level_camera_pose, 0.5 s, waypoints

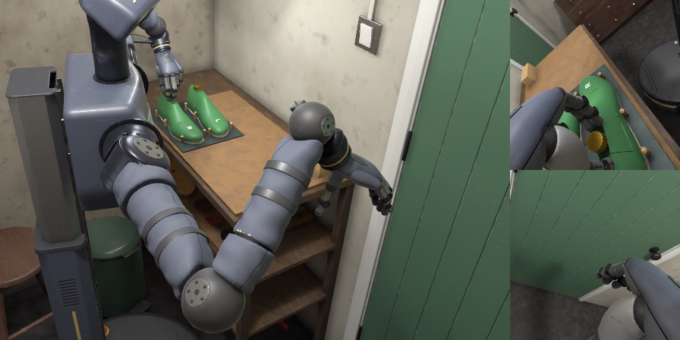R 208 604 768, 0 100 0, 96 0 27, 96, tips 15 -12 123, 21 106 124, 4 106 125, -13 107 122, -28 104 102. L -261 813 1618, 0 100 0, -52 0 85, 42, tips 15 -16 124, 24 -73 126, 6 -73 125, -10 -40 61, -22 -40 56. Base. Camera 925, 3 57 82, 100 -5 0
R552651442500600500596500527096t500500500i500500500m500500500r500500500l500500500 L435703655500600500448500585042t500500500i500500500m500500500r500500500l500500500 B500500500

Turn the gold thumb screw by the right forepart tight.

L435690654501600500448500585038t500496500i501500500m500499500r500500503l500500502
